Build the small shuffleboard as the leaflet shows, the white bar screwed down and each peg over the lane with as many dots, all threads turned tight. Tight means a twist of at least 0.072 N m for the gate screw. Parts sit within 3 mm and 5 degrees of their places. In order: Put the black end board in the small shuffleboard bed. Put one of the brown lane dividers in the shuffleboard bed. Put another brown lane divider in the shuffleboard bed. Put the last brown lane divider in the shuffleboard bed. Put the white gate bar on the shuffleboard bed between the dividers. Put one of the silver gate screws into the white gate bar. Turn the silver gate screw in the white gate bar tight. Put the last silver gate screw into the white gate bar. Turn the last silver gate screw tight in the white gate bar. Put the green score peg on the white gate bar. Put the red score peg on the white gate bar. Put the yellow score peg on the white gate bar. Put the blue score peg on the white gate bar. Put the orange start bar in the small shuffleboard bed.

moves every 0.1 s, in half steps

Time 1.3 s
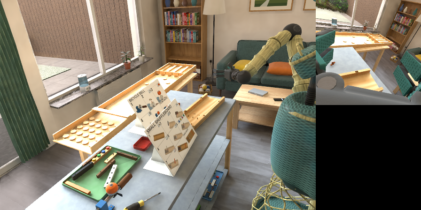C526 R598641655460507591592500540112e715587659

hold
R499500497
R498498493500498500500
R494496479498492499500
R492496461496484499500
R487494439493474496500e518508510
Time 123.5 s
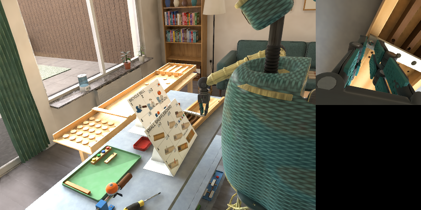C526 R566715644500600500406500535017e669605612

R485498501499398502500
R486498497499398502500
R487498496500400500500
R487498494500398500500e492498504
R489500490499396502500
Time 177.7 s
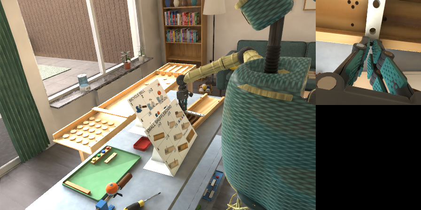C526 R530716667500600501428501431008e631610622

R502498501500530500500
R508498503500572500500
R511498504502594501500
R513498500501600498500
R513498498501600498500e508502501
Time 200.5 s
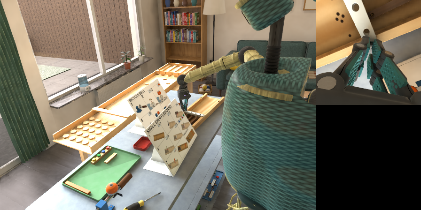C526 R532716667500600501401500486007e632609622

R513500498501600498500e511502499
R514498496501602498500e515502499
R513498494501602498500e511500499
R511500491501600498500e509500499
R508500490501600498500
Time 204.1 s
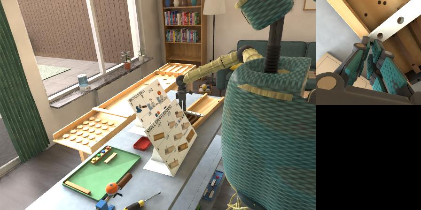C526 R529716664500600500497500400008e630607622

hold
R499498497500500500510
R500498500502498501509
R500498500
hold
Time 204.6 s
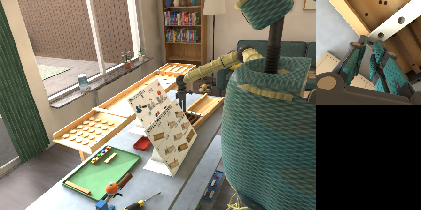C526 R529715664499600501498501400017e630607622

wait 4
R502500501
hold
hold
R501496498
R501490498
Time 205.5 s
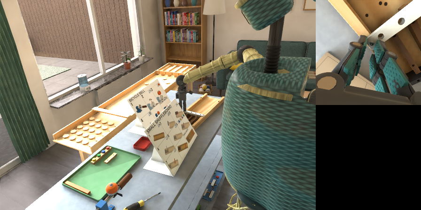C526 R529715664499600501498501400017e630607622

R499474497
R499454497500500500517
R492430493500496500500
R482412484501488498500
R461408464499472496500
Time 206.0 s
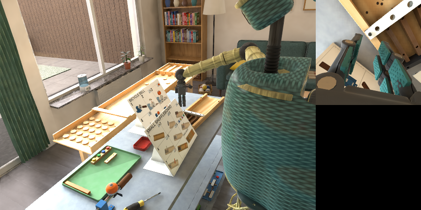C526 R527701662499600501502501400034e633602622

R442416447500458494500
R424436430501450492500
R417456421501446490500e429478504
R412470416503446491500e419482502
R413478412505450491500e416480499
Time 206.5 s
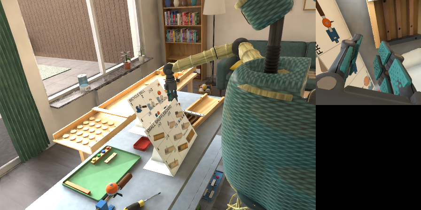C526 R508685644506600504546501411034e618594622

R412478409505454491500
R411478407508460490500
R410478402508466490500
R410480402508470490500e393480481
R410480404509472492500
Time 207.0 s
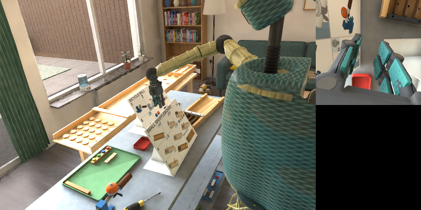C526 R483679618512598514575500434034e591587619

R409484406511474493500
R407488408513476492500
R405494407513476492500
R401500410513474492500e379494445
R400506416513472494500e383502440
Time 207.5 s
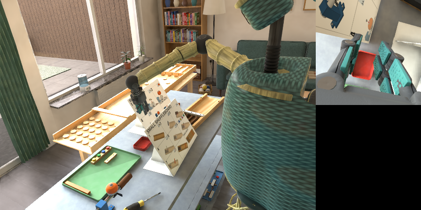C526 R457677592515595529589500454034e558583607

R396512419515470494500e384504432
R396516421516470495500e386506424
R394520425516468497500e391516421
R392520426518466497500
R391520430519466500500
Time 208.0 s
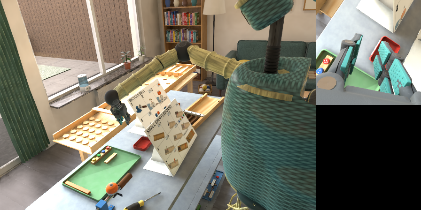C526 R428682571509588546598499482034e526586585

R390524432519466500500
R389526433518464502500
R389534435518464502500
R399550443518466504500
R410566449515468505500
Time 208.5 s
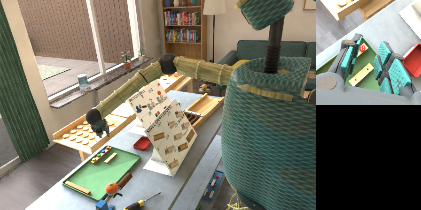C526 R398691552492579560599499514034e504595559

R434580463513476504500
R459584478509486505500
R482572492503492503500
R494552500
R500530506501498503500
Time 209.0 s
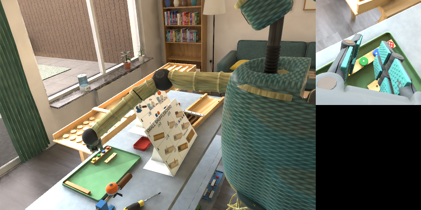C526 R387711546484575564597499526034e497611546

R501516503
hold
hold
hold
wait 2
R501500503
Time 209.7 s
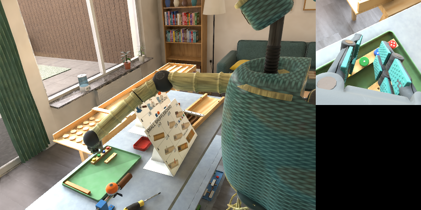C526 R387713546483575564596500527034e497612546

hold
hold
hold
R501500498
R501504498
R501508498
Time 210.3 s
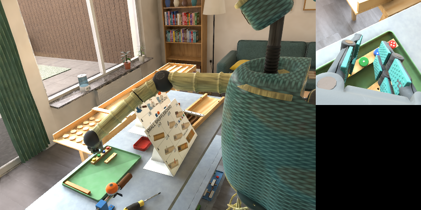C526 R388713547483575564596500527034e497612546

R501508498
R501508498
R501510498
R500510500
R500510500
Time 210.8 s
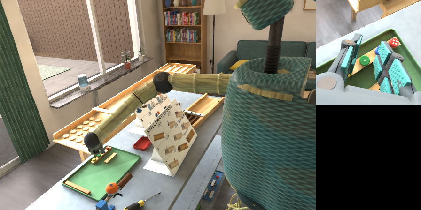C526 R388716547483575564596500526034e496614546

R501510498
R501510498
R500508500
hold
hold
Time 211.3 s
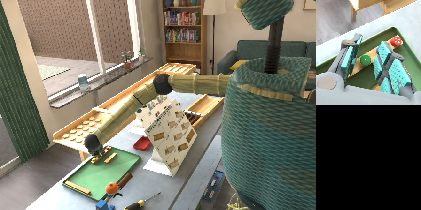C526 R388718546483575564596499526034e496616545

R500498500500500500466
hold
hold
hold
hold
hold
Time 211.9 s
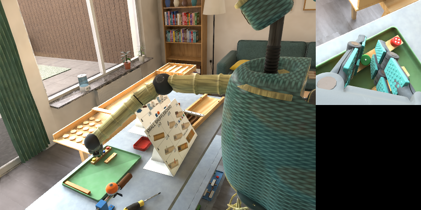C526 R388718547483575564596499526021e496616545

R500496500
R500490500
R501474498
R504458501
R519438513
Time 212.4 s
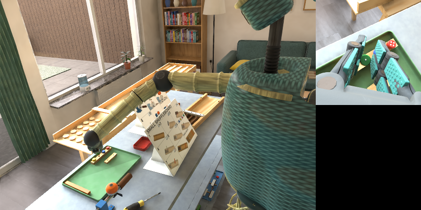C526 R388711547483575564596500527021e497612547

R539424528
R567424546498498499500
R589434561
R600442572497498497500
R606450575
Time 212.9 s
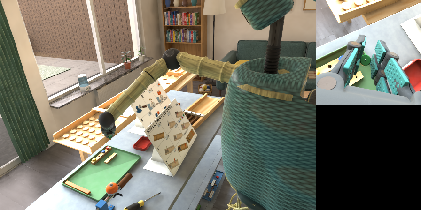C526 R409692562480575563596500530021e511590569

R606456575497500497500
R606458575
R606456575497502497500
R605458577497502497500
R604458579495502496500
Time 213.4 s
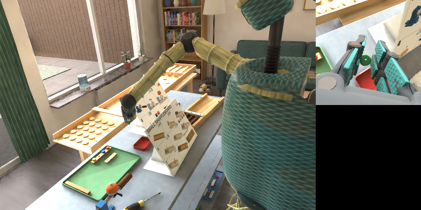C526 R438680582481577561595500530021e538574591

R604458579494504498500
R604458579494506498500
R604458581495506496500
R601458582493506496500
R600462584493506496500
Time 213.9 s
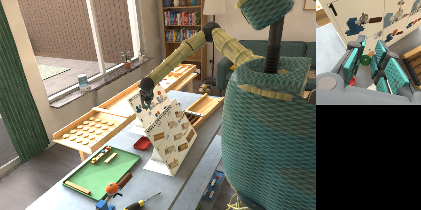C526 R466669605485581557597500526021e571565607

R600466584492506497500
R602470587492506497500
R602478587494506498500e630512529
R602486587497506497500e627522524
R604502587
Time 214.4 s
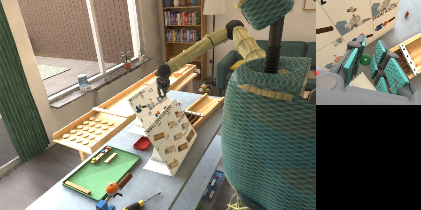C526 R491663627488584554598500522021e607567616

R603518583
R598534579504498501500
R595548576508496503500
R590564570510494501500
R586578565512494502500
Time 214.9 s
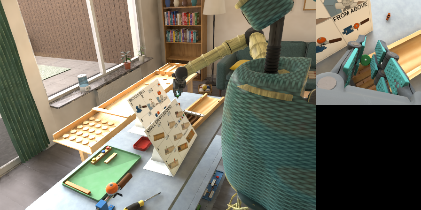C526 R521676651486581557597500525021e637580618

R578588558511494504500
R568596548511492504500
R551596536509494503500
R534590524508496503500
R517570512
